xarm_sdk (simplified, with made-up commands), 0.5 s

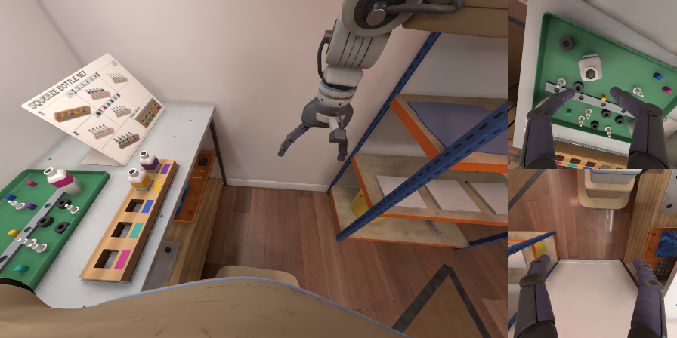R 396 -99 1067, 0 0 -100, 0 100 0, 126, tips 0 -74 146, 0 74 147. L 103 806 978, 1 -1 -100, 88 47 1, 54, tips 0 35 146, 0 -35 146. Base. Camera 93 13 1377, 61 6 -79, 11 -99 0
right.set_servo_cartesian([396.4, -99.2, 1067.1, -179.9, -0.1, -180.0])
right.set_gripper_position(850)
right.move_thumb(0.0, -74.4, 146.1)
right.move_index(0.0, 73.7, 146.7)
left.set_servo_cartesian([103.2, 805.9, 978.5, 179.7, 0.8, 118.3])
left.set_gripper_position(364)
left.move_thumb(0.0, 35.4, 145.7)
left.move_index(0.0, -35.2, 146.4)
base.move(0.0, 0.0, 0.0)

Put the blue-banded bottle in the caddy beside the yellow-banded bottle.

right.set_servo_cartesian([397.0, -99.7, 1066.7, -179.9, 0.0, -180.0])
right.move_index(0.0, 73.6, 146.8)
left.set_servo_cartesian([91.0, 828.8, 977.7, 179.8, 0.0, 124.5])
left.set_gripper_position(365)
left.move_index(0.0, -34.7, 146.4)
base.move(-0.1, 0.1, 0.0)
